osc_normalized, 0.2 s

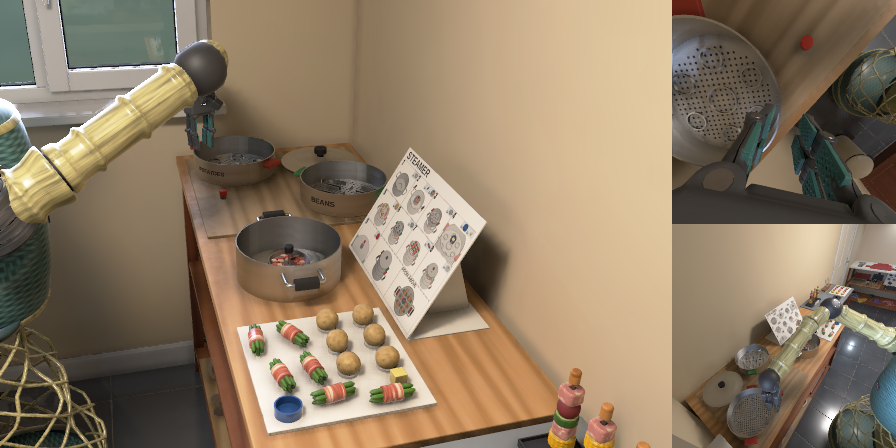R 699 288 146, -1 0 -100, -99 -13 1, 34. Base. Camera -52 -1656 927, 48 75 -45, 85 -52 3

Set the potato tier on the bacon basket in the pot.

[0.003, 0.103, -0.086, 0.001, 0.000, 0.061, 0.40, 0.000, 0.000, 0.000]
